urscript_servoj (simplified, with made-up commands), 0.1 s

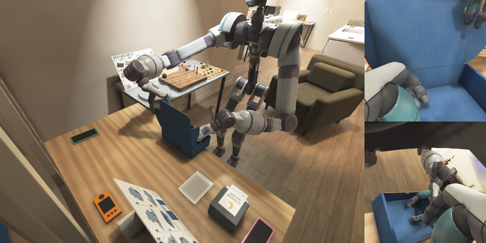R joints 85 27 -51 66 100 -95 -99, 804 -113 196, 15 21 -97, -62 78 7, 50, tips 21 23 153, 30 93 154, 6 93 155. L joints 38 24 -27 105 31 -57 44, 713 44 29, 5 -54 -84, -100 -2 -5, 40, tips 21 -28 153, 29 -88 155, 6 -88 154. Torso joints 487. Base. Camera 1297 519 751, -58 -54 -62, -70 71 4
right: servoj([1.4875, 0.4745, -0.8845, 1.1483, 1.7507, -1.6629, -1.7262])
right: rq_move(148)
right: set_thumb([0.021, 0.023, 0.153])
right: set_index([0.030, 0.093, 0.154])
right: set_middle([0.006, 0.093, 0.155])
left: servoj([0.6717, 0.4240, -0.4724, 1.8304, 0.5467, -0.9921, 0.7596])
left: rq_move(169)
left: set_thumb([0.021, -0.028, 0.153])
left: set_index([0.029, -0.088, 0.155])
left: set_middle([0.006, -0.088, 0.154])
set_torso([0.487])
set_base([0.000, 0.000, 0.0000])

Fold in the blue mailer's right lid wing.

right: servoj([1.4356, 0.5122, -0.8409, 1.2285, 1.7473, -1.5530, -1.5977])
right: rq_move(147)
left: servoj([0.6733, 0.4203, -0.4764, 1.8015, 0.5597, -1.0118, 0.7635])
left: rq_move(167)
left: set_thumb([0.021, -0.027, 0.153])
left: set_middle([0.002, -0.090, 0.158])
set_torso([0.485])
set_base([0.000, 0.000, 0.0001])
